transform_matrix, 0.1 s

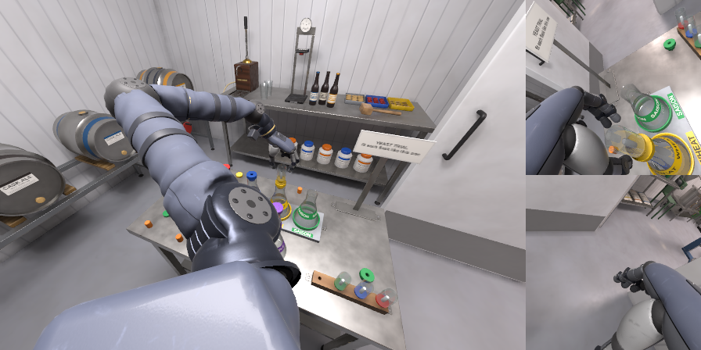R 516 -81 444, 0 0 -100, 100 0 0, 96, tips 15 -12 123, 21 106 124, 4 106 125, -13 107 122, -28 104 102. L 281 561 286, 0 0 -100, -90 44 0, 45, tips 15 -17 125, 23 -76 126, 6 -76 125, -10 -41 64, -22 -39 57. Head 75 41. Camera 73 82 694, 20 73 -66, 96 -27 0
right matrix: 0.000 1.000 0.000 0.516 1.000 0.000 0.000 -0.081 0.000 0.000 -1.000 0.444; gripper: 0.096; thumb: 0.015 -0.012 0.123; index: 0.021 0.106 0.124; middle: 0.004 0.106 0.125; ring: -0.013 0.107 0.122; little: -0.028 0.104 0.102
left matrix: -0.436 -0.900 -0.001 0.281 -0.900 0.436 0.001 0.561 -0.001 0.002 -1.000 0.286; gripper: 0.045; thumb: 0.015 -0.017 0.125; index: 0.023 -0.076 0.126; middle: 0.006 -0.076 0.125; ring: -0.010 -0.041 0.064; little: -0.022 -0.039 0.057
head: 1.301 0.715

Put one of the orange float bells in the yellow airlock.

right matrix: 0.000 1.000 0.000 0.516 1.000 0.000 0.000 -0.082 0.000 0.000 -1.000 0.444
left matrix: -0.420 -0.907 -0.001 0.287 -0.907 0.420 0.001 0.563 0.000 0.002 -1.000 0.312; gripper: 0.043; ring: -0.010 -0.041 0.065; little: -0.021 -0.039 0.060
head: 1.299 0.715
